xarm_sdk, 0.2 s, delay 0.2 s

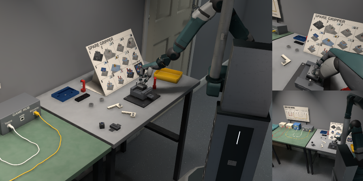R -21 554 98, -44 21 -88, 48 88 -3, 0, tips 15 39 124, 16 56 125, 7 45 63. Base. Camera -1750 290 1017, 86 15 -49, 20 -98 6
arm.set_servo_cartesian([-21.5, 554.0, 97.6, -178.2, -28.9, 150.4])
arm.set_gripper_position(0)
arm.move_thumb(15.2, 38.8, 124.4)
arm.move_index(16.1, 55.8, 125.3)
arm.move_middle(6.8, 45.3, 62.8)
base.move(0.0, 0.0, 0.0)

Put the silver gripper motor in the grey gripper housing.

arm.set_servo_cartesian([-21.3, 554.0, 92.8, -178.2, -28.9, 150.4])
arm.move_thumb(17.3, 49.8, 121.0)
arm.move_index(17.5, 45.7, 121.6)
arm.move_middle(6.7, 45.3, 62.6)
base.move(-0.1, 0.0, 0.0)
